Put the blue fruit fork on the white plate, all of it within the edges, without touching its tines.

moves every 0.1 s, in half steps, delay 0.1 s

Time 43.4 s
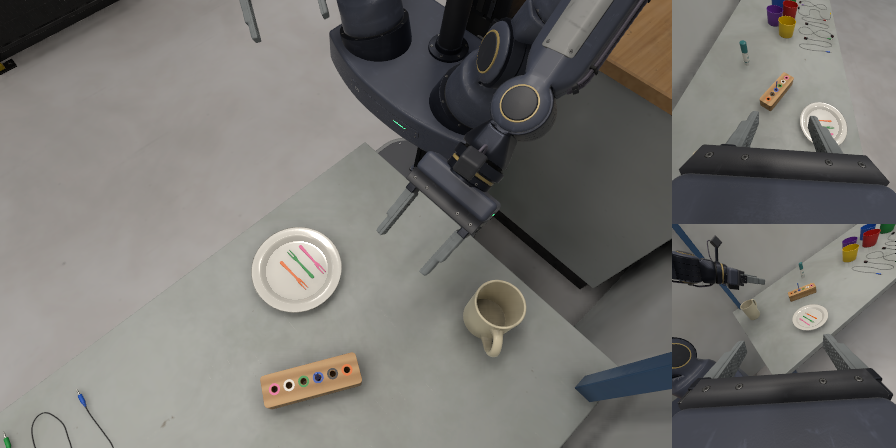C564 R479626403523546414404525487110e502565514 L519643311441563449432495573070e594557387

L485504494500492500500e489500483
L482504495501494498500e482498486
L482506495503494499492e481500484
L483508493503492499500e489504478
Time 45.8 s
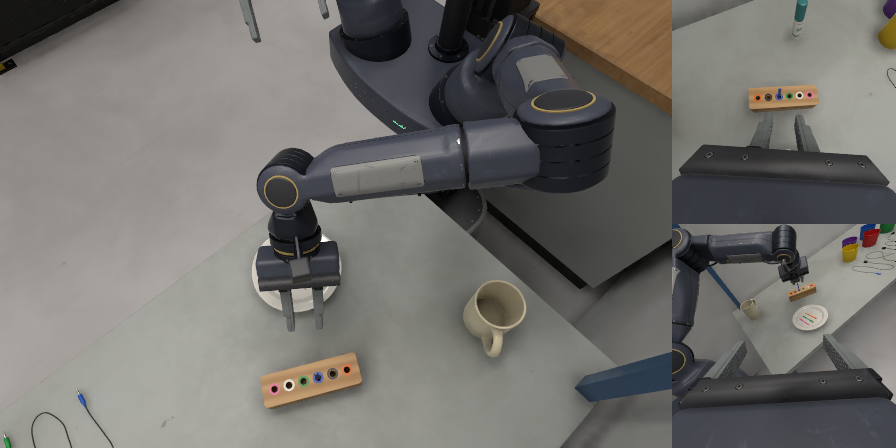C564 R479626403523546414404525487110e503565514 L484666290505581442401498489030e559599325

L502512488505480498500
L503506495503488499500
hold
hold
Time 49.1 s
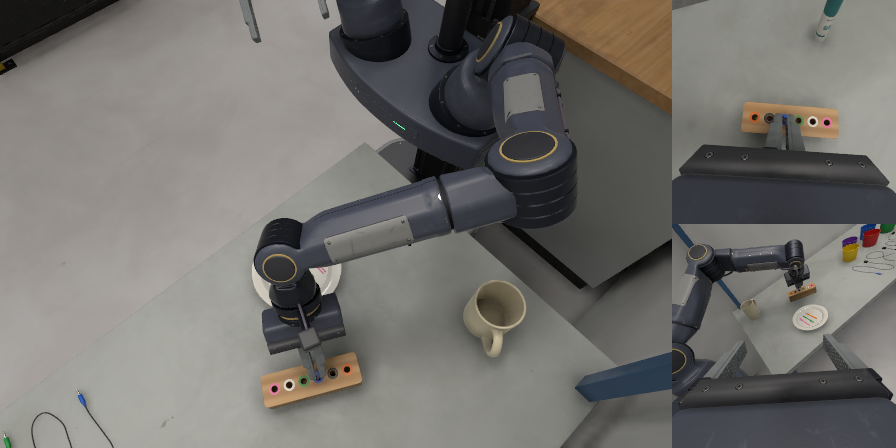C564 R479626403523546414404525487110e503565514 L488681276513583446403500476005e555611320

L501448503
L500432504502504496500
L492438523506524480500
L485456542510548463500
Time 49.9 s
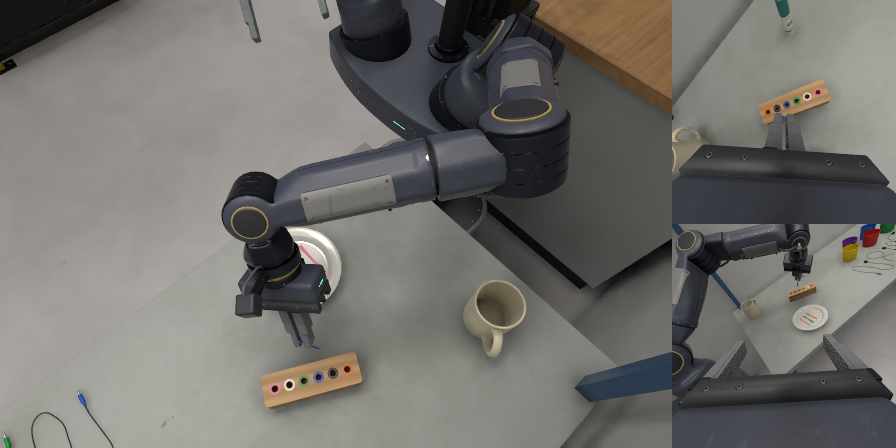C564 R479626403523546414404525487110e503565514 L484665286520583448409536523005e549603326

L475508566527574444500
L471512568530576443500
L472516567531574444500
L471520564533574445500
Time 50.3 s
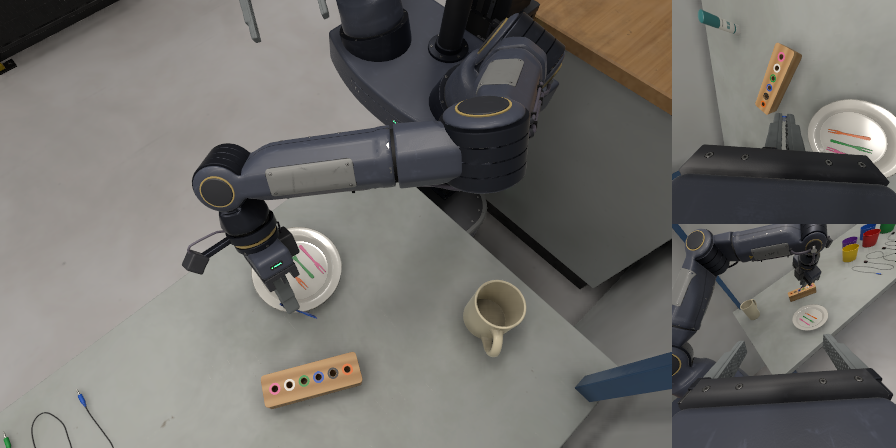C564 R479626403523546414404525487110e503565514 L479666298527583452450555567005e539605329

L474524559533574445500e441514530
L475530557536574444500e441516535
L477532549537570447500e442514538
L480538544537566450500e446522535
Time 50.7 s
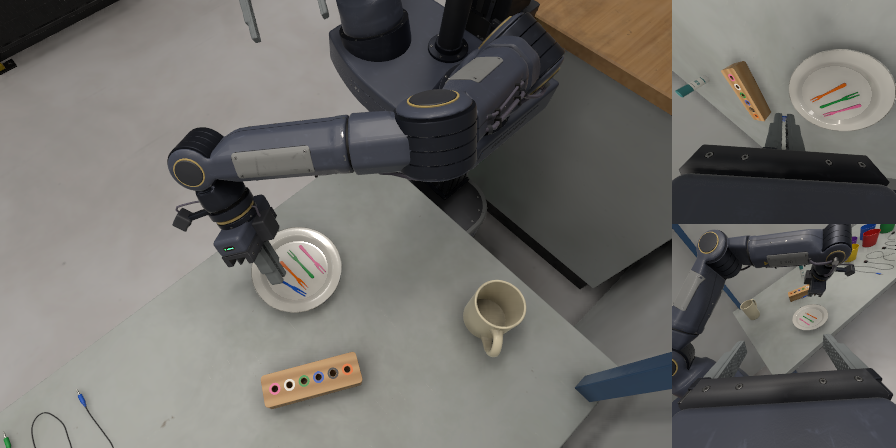C564 R479626403523546414404525487110e503565514 L472672313537581455526537589005e527609335

L485542533529552461500
L491544522520536474500
L496534512512520486500
L500524504505508494500
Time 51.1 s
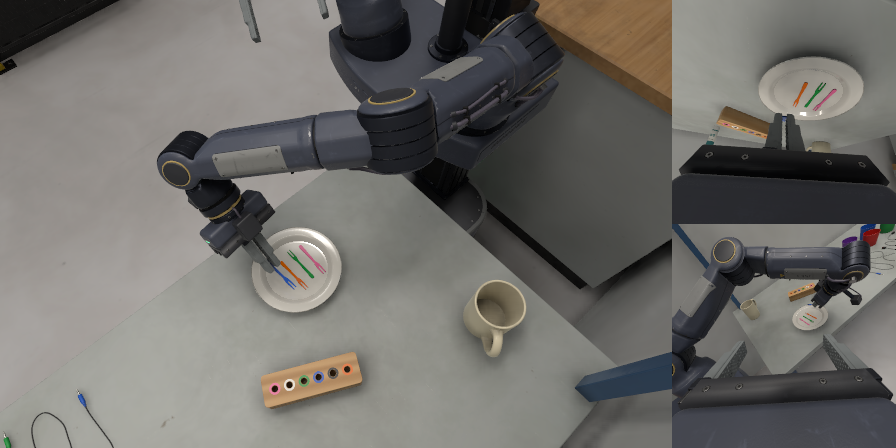C564 R479626403523546414404525487110e503565514 L468682321544579457566504575005e517615341

hold
L502502501
hold
hold
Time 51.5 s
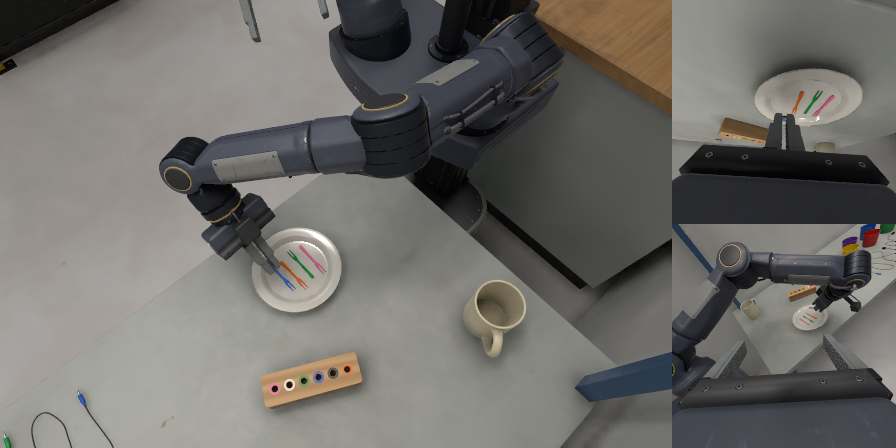C564 R479626403523546414404525487110e503565514 L468685321545578457569500573005e516617341

hold
hold
L503498499
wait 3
L502506501497500496500
L502516501493500492500
L500522500489500490500
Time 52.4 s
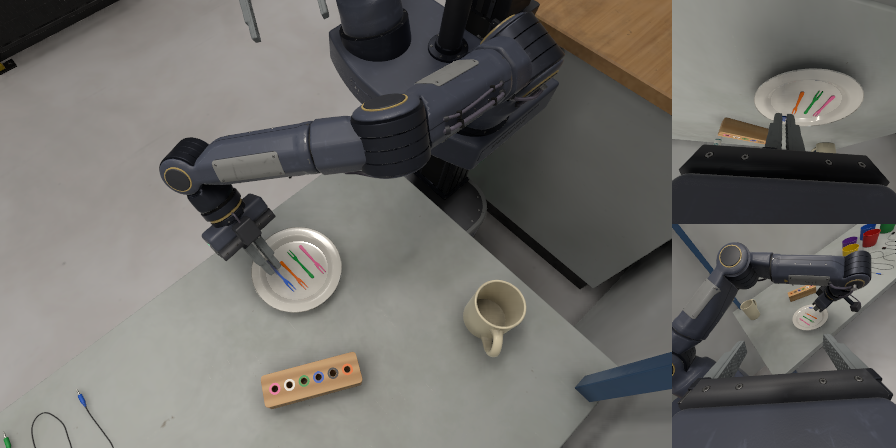C564 R479626403523546414404525487110e503565514 L468686321546578457569500573005e516617341

L500524500489502490500
L502522501489502490500
L503516499491500491500e483514520
L503510499e482506518
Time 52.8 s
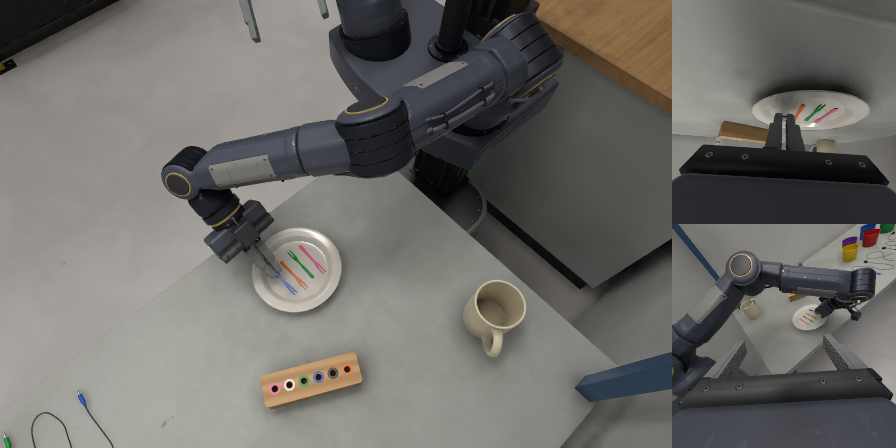C564 R479626403523546414404525487110e503565514 L468691321552570451569500572005e511623345

L502506501496500498500e489502512
L502502501e495500506
hold
L502500501502500501500
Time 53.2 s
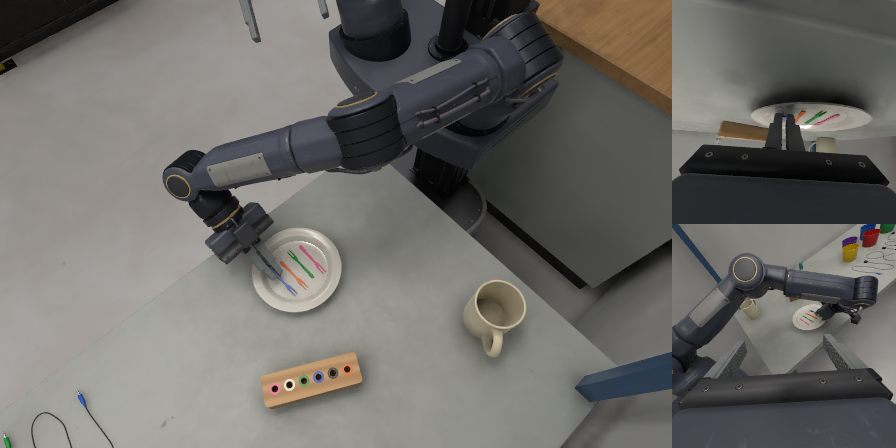C564 R479626403523546414404525487110e503565514 L468693321554567449569500573005e508623348

hold
L502500501502500501510
L502500501502500501509
hold
hold
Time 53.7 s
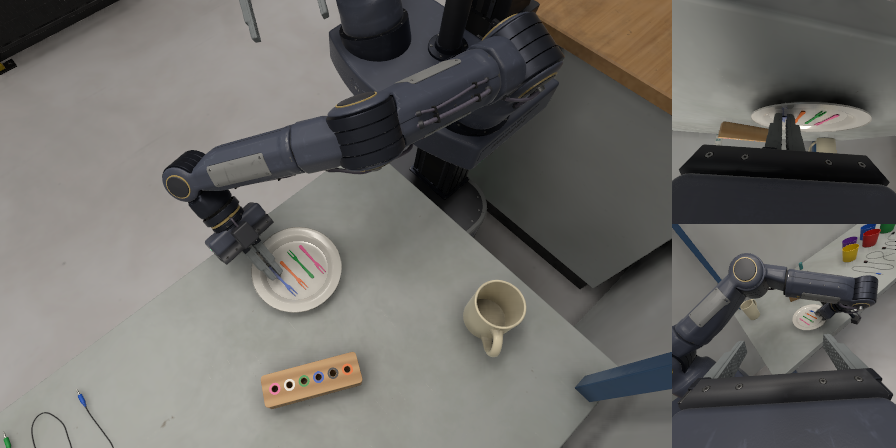C564 R479626403524546414404525487110e503565514 L468693321554567449569500572005e508623348

hold
L503498499
L503496499
L501488503501500503500
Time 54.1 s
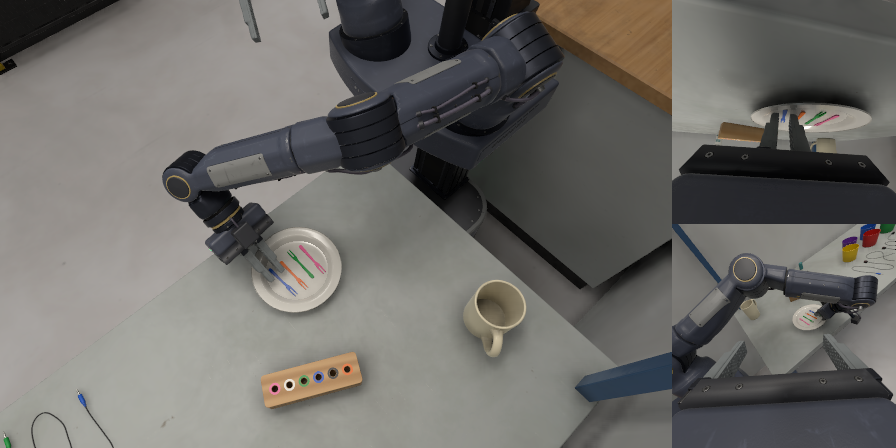C564 R479626403524546414404525487110e503565514 L468693321554568450569500573014e508623348

L497474505505500507516
L491452509511500513500
L485434515515500515536
L483422520516500517500
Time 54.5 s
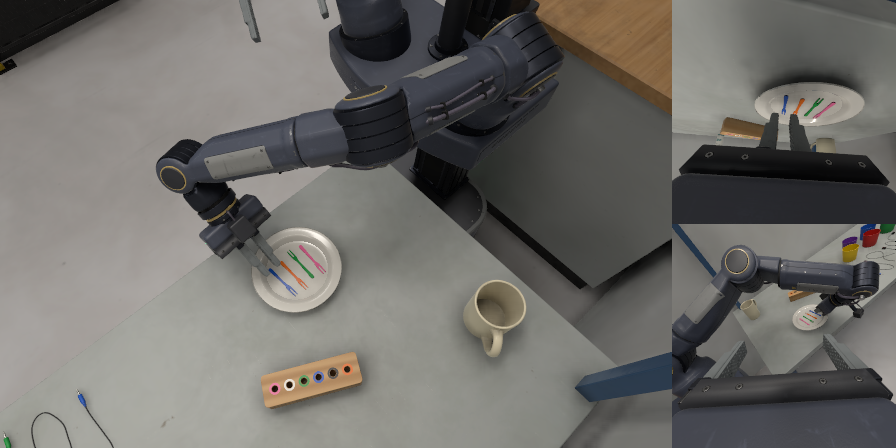C564 R479626403524546414404525487110e503565514 L466685322549574454569500572022e511618347

L482422522514500516540
L484432519511500513500
L485444515509500509532
L490462511506498505500
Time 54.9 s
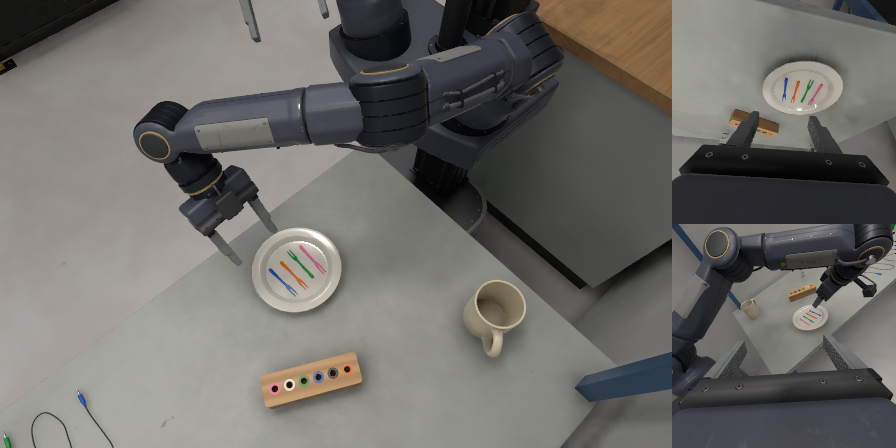C564 R479626403524546414404525487110e503565514 L462670327540583461569500572076e515609346

L496478507505500503500
L500490504502500501500
hold
hold
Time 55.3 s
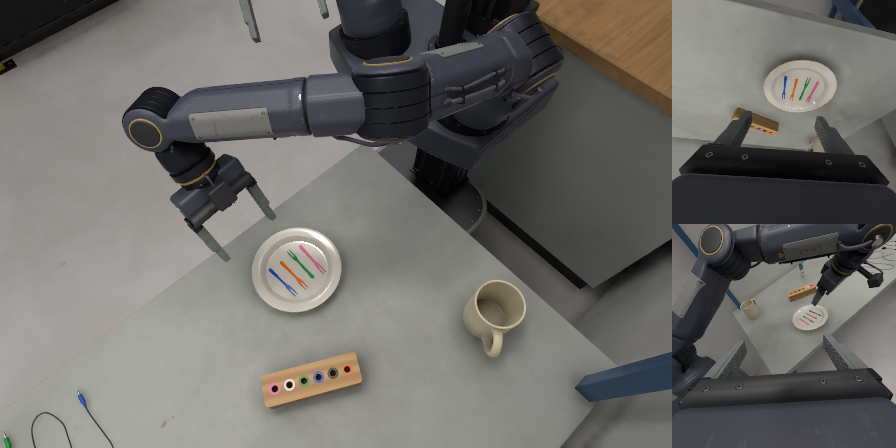C564 R479626403524546414404525487110e503565514 L460666328539585464569500572090e515606347

hold
hold
hold
hold
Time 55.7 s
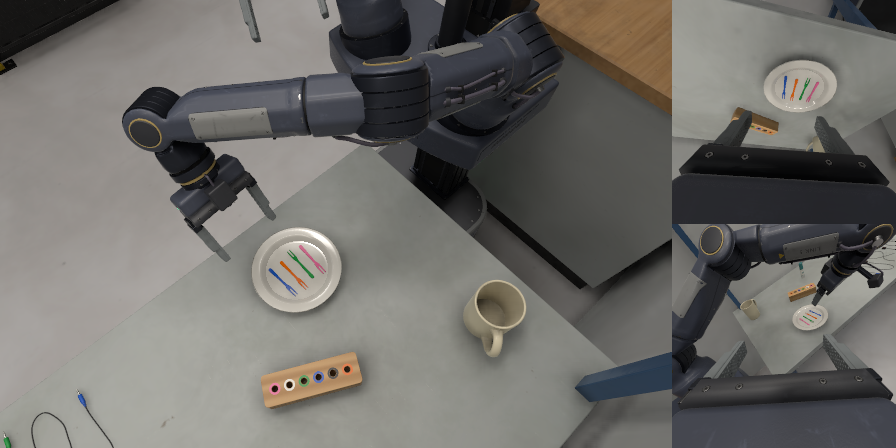C564 R479626403524546414404525487110e503565514 L460666328539585463569500573090e515606347

hold
hold
hold
hold
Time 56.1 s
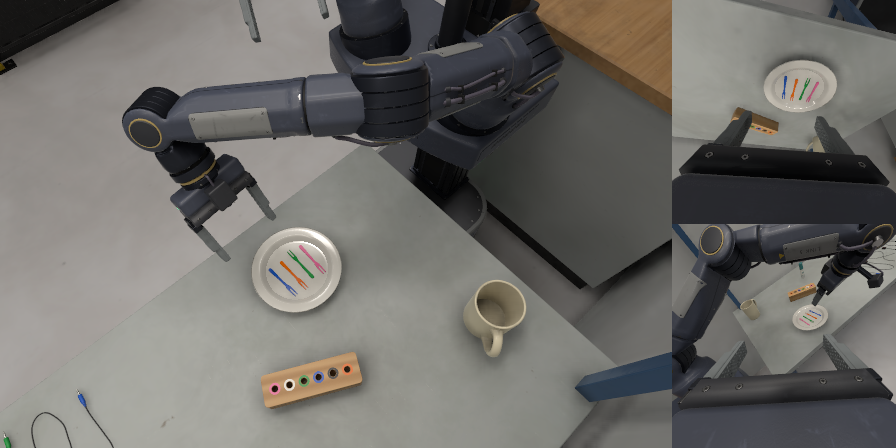C564 R479626403524546414404525487110e503565514 L460666328539585463569500573090e515607347

done
